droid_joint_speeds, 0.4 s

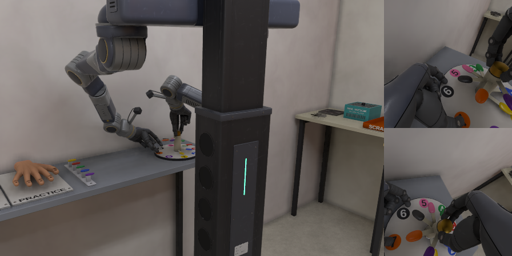R joints 29 22 -64 104 -18 -108 77, 446 -163 819, 0 0 -100, 66 -76 0, 19, tips 15 29 124, 24 63 126, 6 64 125, -10 42 56, -22 42 51. L joints 2 73 -142 45 -145 -36 -67, 500 -100 745, -46 -55 -70, -76 65 -1, 47, tips 17 -5 123, 15 -90 124, 6 -43 74, -10 -40 66, -21 -39 60. Torso joints 556. Base. Camera -789 552 1213, 81 -52 -26, -54 -84 1

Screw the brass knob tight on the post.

[-0.09, 0.04, 0.04, -0.04, 0.00, -0.10, 0.14, 0.92, -0.004, -0.028, 0.010, 0.003, 0.014, 0.004, 0.000, 0.013, 0.006, 0.000, 0.000, 0.000, 0.000, 0.000, 0.000, 0.00, 0.00, 0.00, 0.00, 0.00, -0.01, -0.01, 0.67, 0.003, -0.006, 0.000, 0.000, 0.000, 0.000, 0.000, 0.000, 0.000, 0.000, 0.000, 0.000, 0.000, 0.000, 0.000, 0.000, 0.000, 0.000, 0.000]
